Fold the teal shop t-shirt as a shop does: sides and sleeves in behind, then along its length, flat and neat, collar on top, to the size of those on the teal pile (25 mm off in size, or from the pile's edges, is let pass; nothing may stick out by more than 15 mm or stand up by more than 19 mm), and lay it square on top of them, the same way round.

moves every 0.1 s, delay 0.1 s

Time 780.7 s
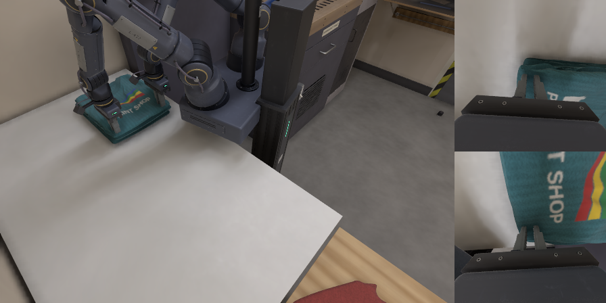C549 R430679472500600500427500569014e463557505 L393679432500600500428500569014e421550412

L501502500
R502503500
L502502500
R502504500 L502503500
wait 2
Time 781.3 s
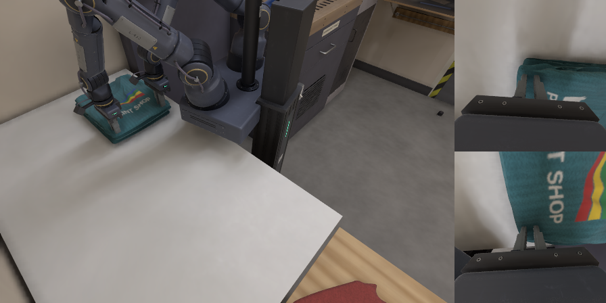C549 R430679472499600500427500569014e463558505 L393679432500600500428500569014e420550412

hold
R502498500 L502497500
R503492500 L502491500
R502487500 L502486501
R502483500499501500500 L502482501499499500500
R502482500 L501481500
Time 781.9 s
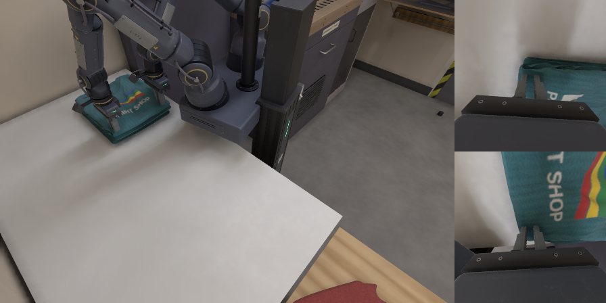C549 R430676472500600500427500569014e465556506 L393676432500600500428500569014e423548411

R500482501500500500500 L501482501
R498483503 L498484503
R495485506 L494485506
R491487512 L488486511
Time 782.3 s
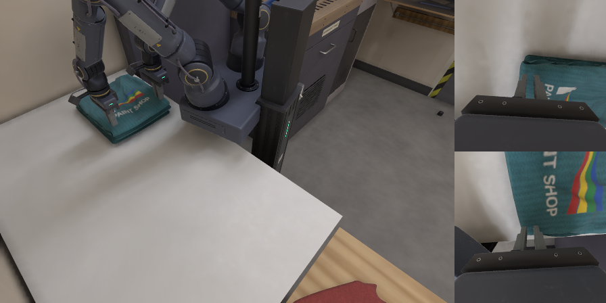C549 R429669472500600500428500569014e467552509 L393669433500600499427501568014e428544411

R487488516 L485488515
R485490518 L482490517
R484491518 L481491518
R485494517 L483494516
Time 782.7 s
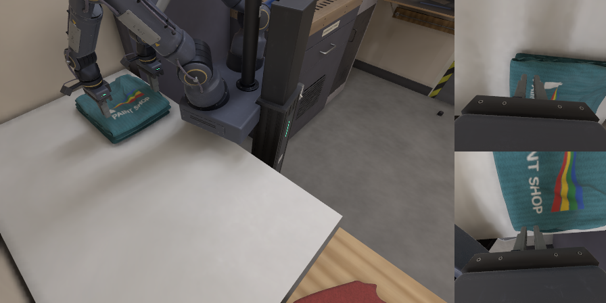C549 R424664479500600500428500569014e467551515 L386664438500600499427501568014e427544412

R487495515 L485495514
R493497509 L492497509
R498499504500500500500 L498498503
hold
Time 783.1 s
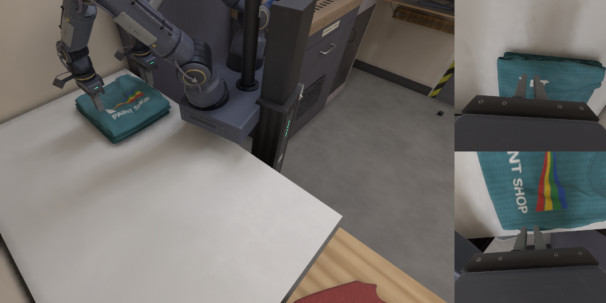C549 R418662485500600499428500569014e466551519 L379662444500600499427501568014e424546415

hold
R498499503 L498499504
R494499507 L494499507
R490499510 L490499510
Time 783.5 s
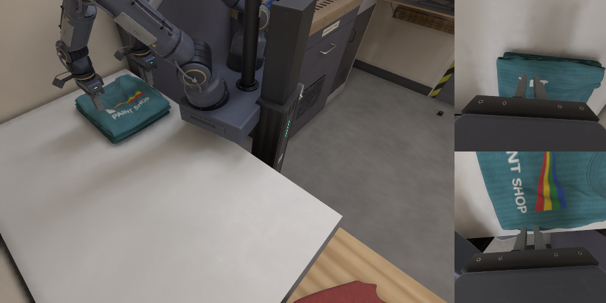C549 R418662485500600500428501569014e466552519 L379662444500600499427501568014e424546415

R488498511 L489499512
R487498513 L488498513501500500500
R487498514 L487498514
R487499514 L487498514
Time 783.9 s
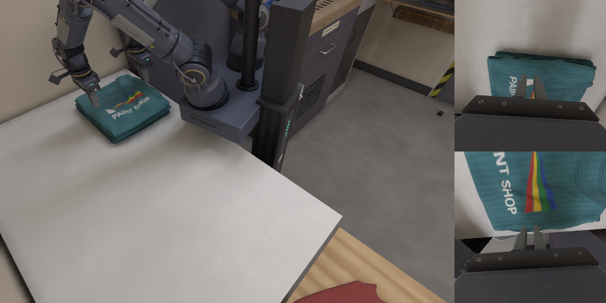C549 R413662490500600499428501569014e464553522 L374662449500600500427500568014e420549417

R487498513 L487499514
R487498513 L487499513500501501500
R488498512 L489498512
R490499511 L491498510
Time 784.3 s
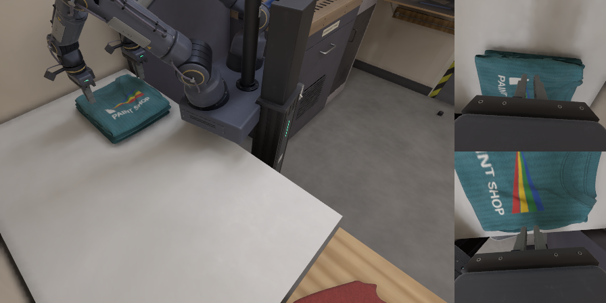C549 R406661496501600499428501569014e462556525 L368662455500600500427500569014e416552420

R493499509501500501500 L492498509
R496499505
L500499502
hold
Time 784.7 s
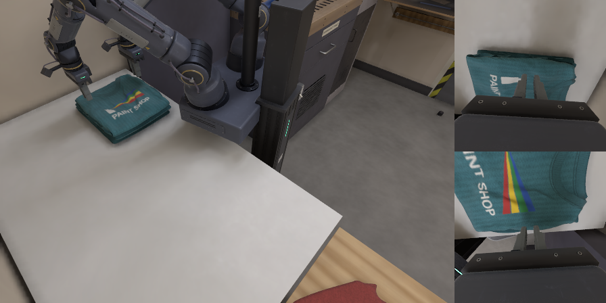C549 R403661499500600500428500569014e461557527 L364661459500600500428500569014e413553422

hold
R497500504 L497500504
R493500508 L493500508
R490501512 L489500511
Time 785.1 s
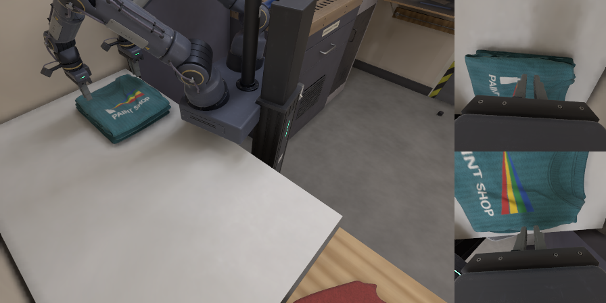C549 R402661500500600500428500569014e461558527 L363661460500600500428500569014e413554422

R488501513 L488500513
R486501514 L486501515
R486501515 L485501515
R485501516 L484501516
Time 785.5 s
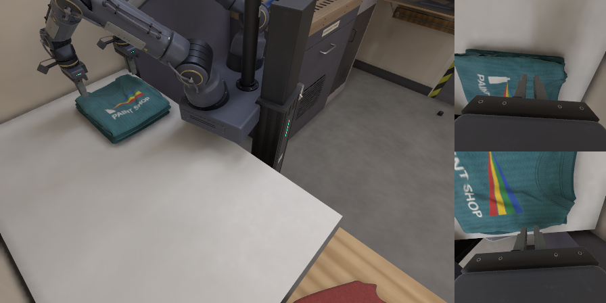C549 R396662506500600500428500569014e459561529 L357662465500600500428500569014e409557426

R484501516 L484501517
R484502516 L485501516
R484501516499500500500 L485501515
R486501514 L486501515
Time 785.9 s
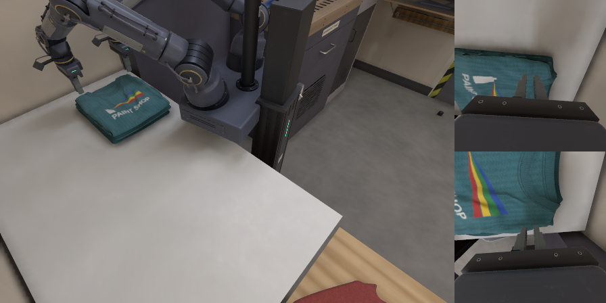C549 R388663513500600500428500569014e455566532 L350663472500600500428500569014e404563431

R487501513 L487501513
R490501511 L489500511
R492500510 L492500509
R496500506 L496499506
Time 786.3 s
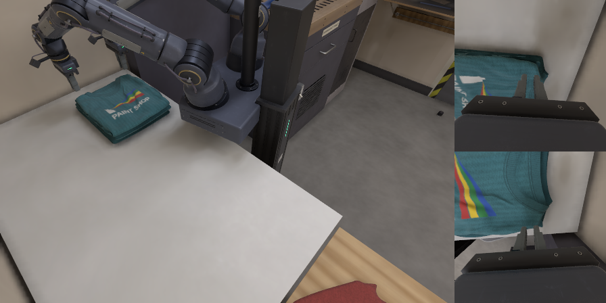C549 R383664518500600499428501569014e453571534 L344664477500600500428500569014e401568436

hold
hold
L501499500
L502500500
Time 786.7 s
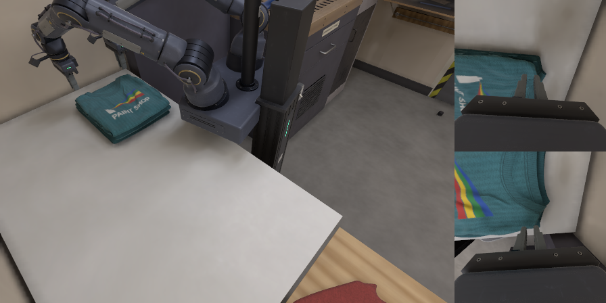C549 R382664519500600499428501569014e452572534 L343664478500600500428500569014e400569437

R504503498 L504502498
R507506495 L507505495
R509509493 L509508493
R509510493501499500500 L510510492
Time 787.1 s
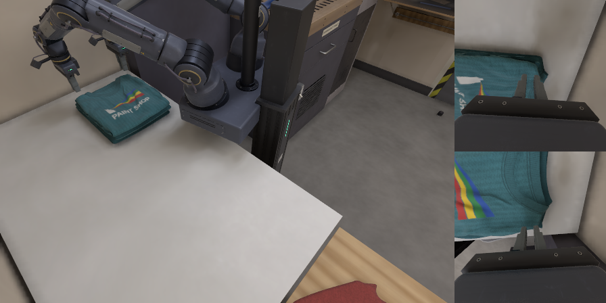C549 R384666517500600499428501569014e452572534 L345666477500600500428500569014e400569436

R508512494 L509511493
R507513495 L507512495
R506514497 L505513497500499500500
R504512498 L504512498
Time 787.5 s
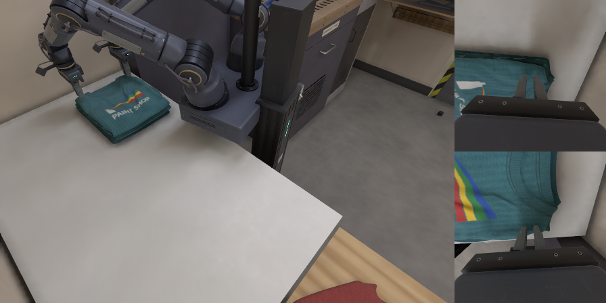C549 R386671515500600500427500568014e452573533 L348671474500600500428500569014e400569434

R503511499 L503511498
R502509500 L502509499
R502506501 L501505501
R501503501 L501503501
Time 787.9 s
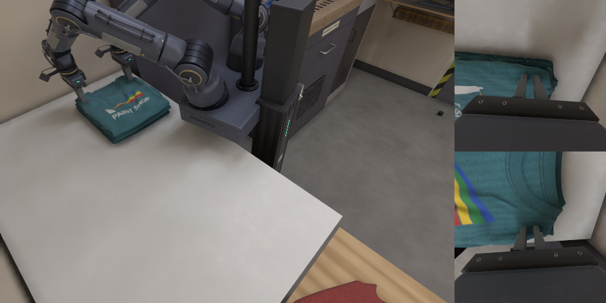C549 R387676514500600500427500568014e451575532 L348676474500600500427500568014e399571435

R501502501 L501502501
R500502501 L501502501
R500502501 L500502502
R500501501 L500502502
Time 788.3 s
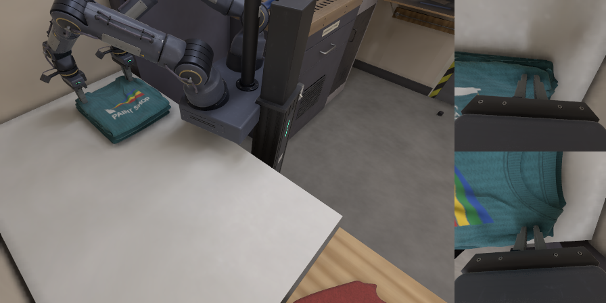C549 R386677515500600500427500568014e450576532 L348677474500600500427500568014e399572435

R500501502 L500501501
R500501502 L500501501
R500501502 L500501502
R499501502 L499501503
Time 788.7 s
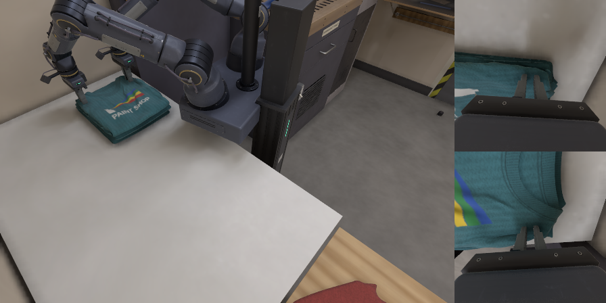C549 R386678515500600500427500568014e450577532 L347678474500600500427500568014e398573436

R499501503 L499501503
R499501502 L499501502
L499501502
R500500501 L500500501
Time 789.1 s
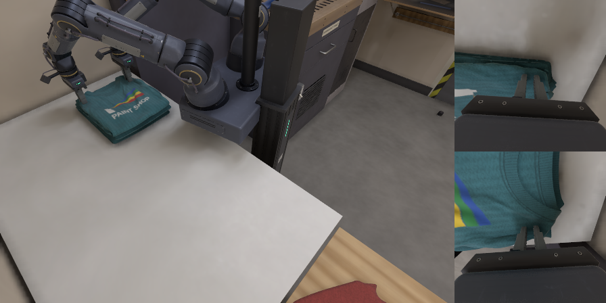C549 R385679516500600500427500568014e449578533 L347679475500600500427500568014e398574436

hold
R501500501
R501500500500500501500
R501501500500501501500 L501501501
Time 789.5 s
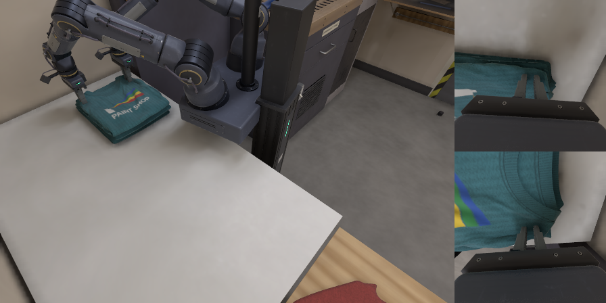C549 R385679516500600500427500568014e449578533 L346679475500600500427500569014e397574436

R502502501 L501502501499501500500
R502502501 L501502501
R501502501 L501502501
hold
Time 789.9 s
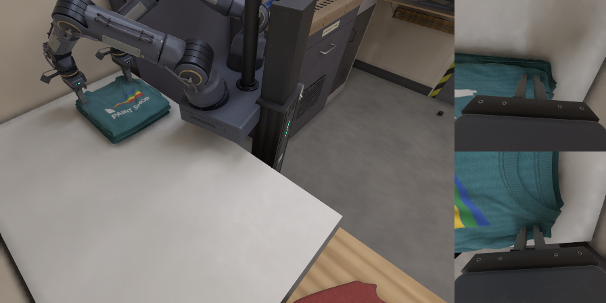C549 R385679516500600500428500569014e449578533 L347679475500600499428501569014e397575437

R501502501
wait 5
R501499501 L501500501501500501500
R501496501 L501497501
R502494500 L501495501
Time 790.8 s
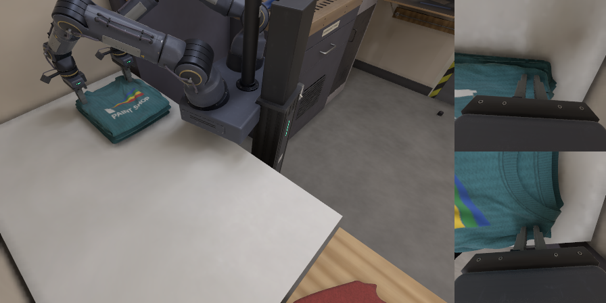C549 R385679516500600500428500569014e449578533 L347679475500600500428500569014e397575437

R501491500 L501493502501500501500
R500490500 L502492503
R497490499 L502491505
R490492497 L503492511
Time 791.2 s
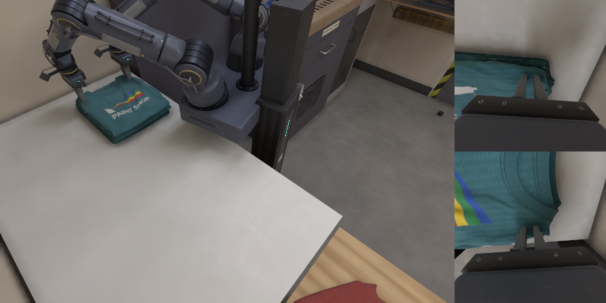C549 R385676516500600500428500569014e450576533 L347676476499600500428499569014e398573436

R485494496 L503493517
R484498496 L504497518
R486502497 L504502516
R489505497 L504505513
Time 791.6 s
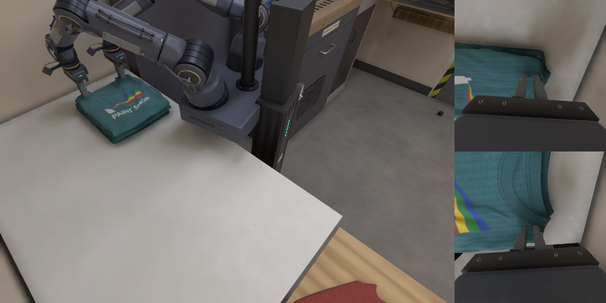C549 R378674515500600500428500569014e448580530 L348675483499600500428499569014e398572440

R491506498 L503505510
R495506499 L502504506
R499505500 L501504503
R500504501 L501504501
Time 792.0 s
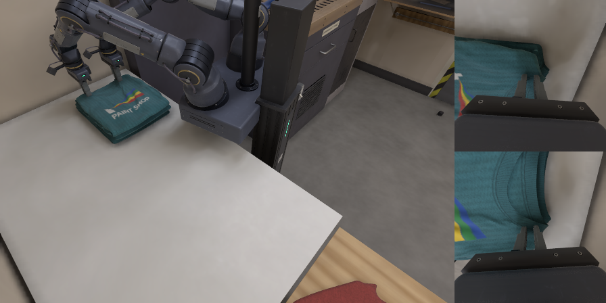C549 R374677514500600500428500569014e446587528 L348677486499600501428499569014e398574443

R500504502 L500503501
R501503502 L500503501
R500503502 L500502502
R500503502 L499502502
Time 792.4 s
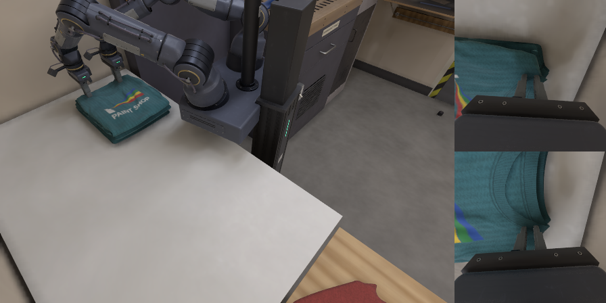C549 R374679514500600500428500569014e445588528 L348679487499600500428499569014e397576443

R499503502 L499502503
R499502502 L499502503
R499502502 L499502503
R499502502 L499502502
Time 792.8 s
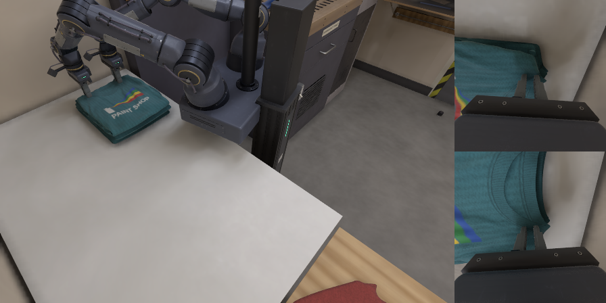C549 R373680515500600500428500569014e445590528 L347680487499600500428499569014e397577444

hold
hold
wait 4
R500502502 L500502501500499500500
hold
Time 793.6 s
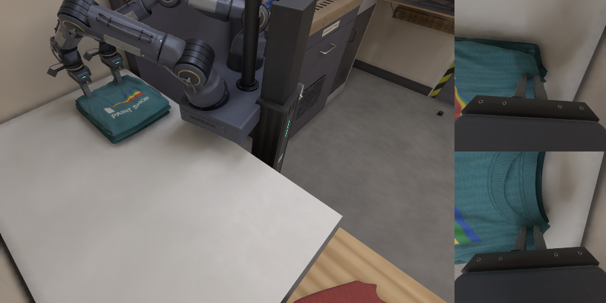C549 R373680515500600500428500569014e445591528 L347680488500600500428500569014e396578445

R501503502 L500502501501500500500
L501503500
hold
hold
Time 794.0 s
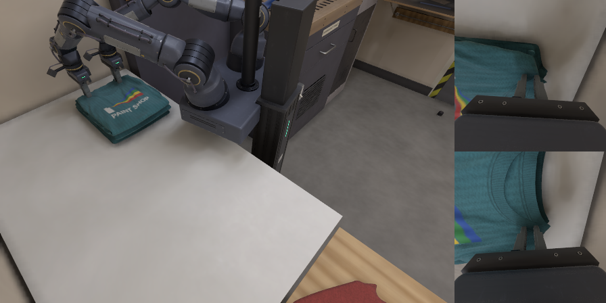C549 R373680515500600500428500569014e445591528 L347680488500600500427500569014e396578445

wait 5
R500502502 L500502501
R500498502 L501497501
R501492502 L501492501
R501486501 L501487500
R502482500 L502482500
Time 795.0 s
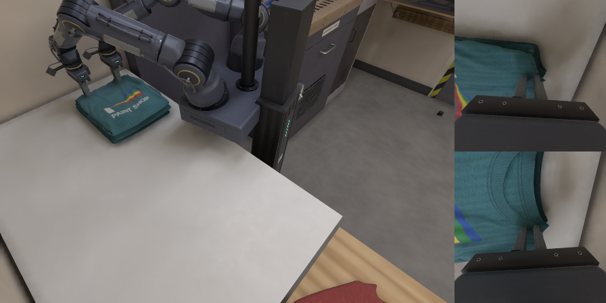C549 R373678516500600500428500569014e445591528 L346678488500600501427500569014e397577445

R502482499 L502481500499500501500
R502483500 L501483500
R505484500 L501485497
R509486500 L503485492
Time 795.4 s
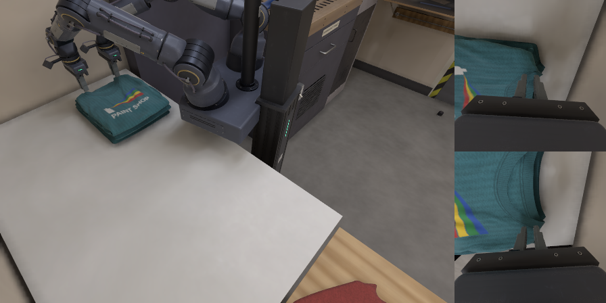C549 R373671515500600500428500569014e446586528 L346671488499600500427500569014e398573444

R515487500 L504486487
R519488499 L504488483
R522489499 L504490480
R523491499 L504491479
